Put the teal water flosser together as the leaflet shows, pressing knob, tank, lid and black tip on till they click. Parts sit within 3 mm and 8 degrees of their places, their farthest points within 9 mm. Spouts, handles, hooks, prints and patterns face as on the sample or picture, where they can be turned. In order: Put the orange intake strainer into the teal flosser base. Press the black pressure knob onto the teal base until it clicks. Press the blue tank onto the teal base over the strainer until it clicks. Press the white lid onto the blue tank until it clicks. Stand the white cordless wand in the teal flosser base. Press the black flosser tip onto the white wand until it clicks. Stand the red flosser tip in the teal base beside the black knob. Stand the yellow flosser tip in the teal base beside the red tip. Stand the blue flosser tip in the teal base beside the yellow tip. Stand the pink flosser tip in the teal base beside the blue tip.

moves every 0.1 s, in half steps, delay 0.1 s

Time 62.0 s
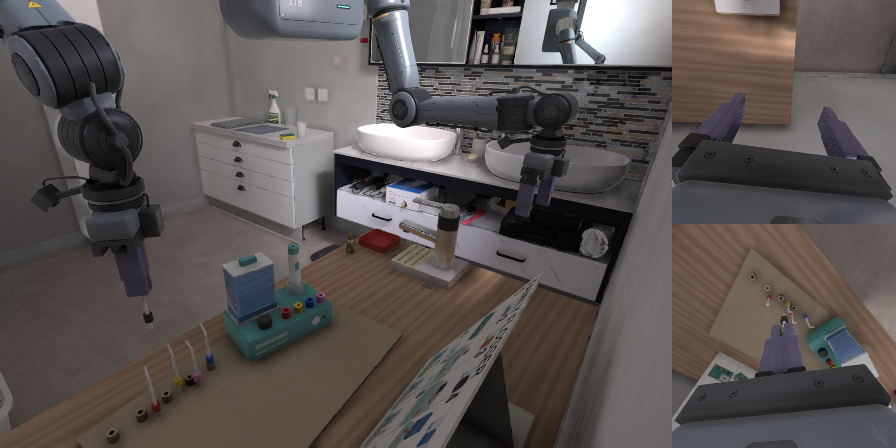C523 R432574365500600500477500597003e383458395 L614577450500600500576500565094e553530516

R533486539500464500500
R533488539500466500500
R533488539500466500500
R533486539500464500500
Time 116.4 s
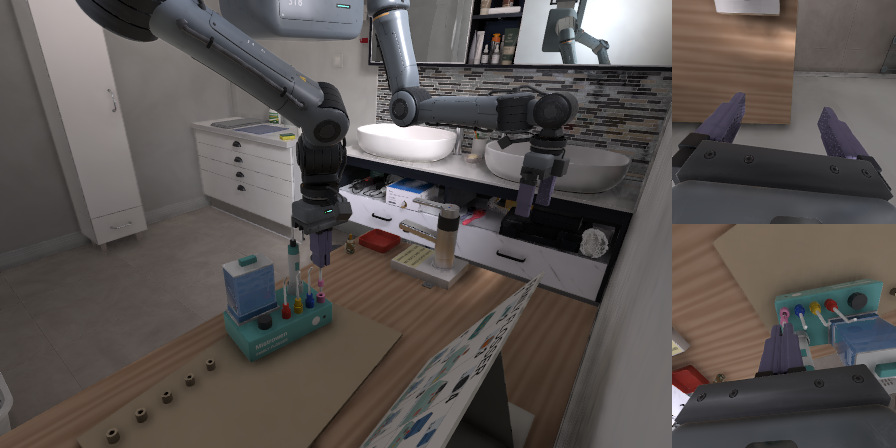C523 R494591411500600500421500439003e441480378 L614577450500600500576500565094e553529516

R500512500
R500520500
R500526500
R500516500
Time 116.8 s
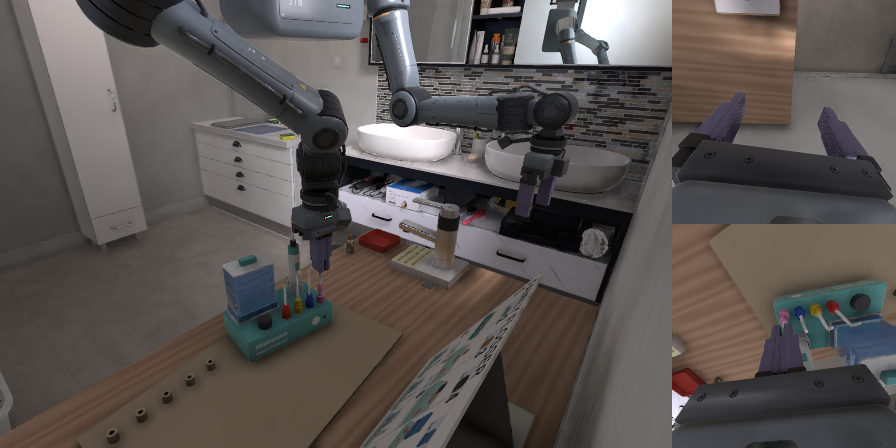C523 R494595411500600500421500439003e442482379 L614577450500600500576500565094e553529516

R500504500
hold
hold
R500502500500498500510
R500502500500498500505
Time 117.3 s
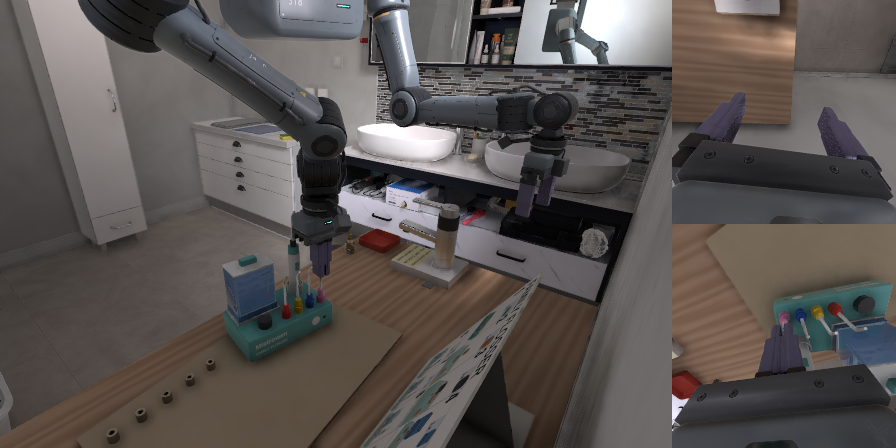C523 R494596411501600500421500439003e442482379 L614577450500600500576500565094e553529516

hold
hold
hold
hold
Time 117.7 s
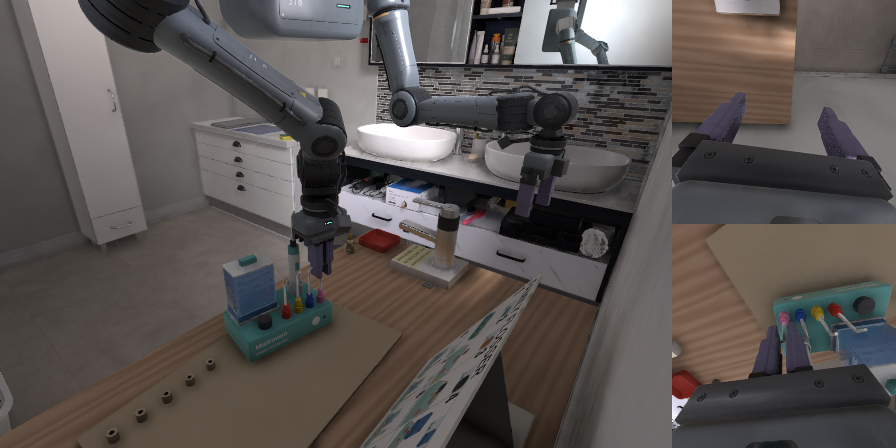C523 R494596411500600500421500438009e442482379 L614577450500600500576500565094e553529516

R500500500500500500507
hold
hold
hold
hold
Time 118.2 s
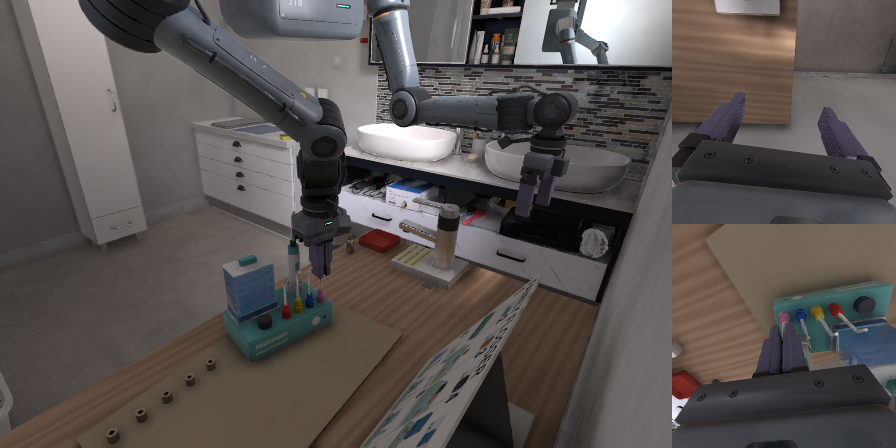C523 R494596411500600500421500438013e442482379 L614577450500600500576500565094e553529516

hold
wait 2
R500490500
R500478500
R500462498
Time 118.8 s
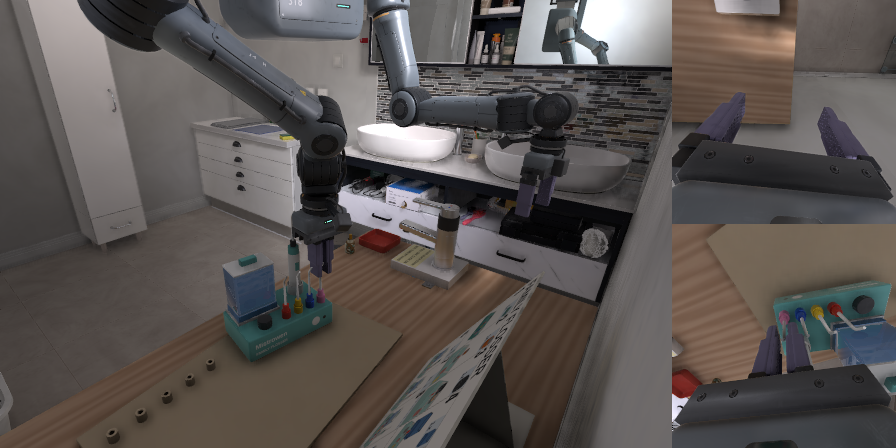C523 R494594411501600500421500438012e442481379 L614577450500600500576500565094e553529516

R504448496500500502540
R518442490500502500540
R532446483500500500540
R540460477500500502540e530472493
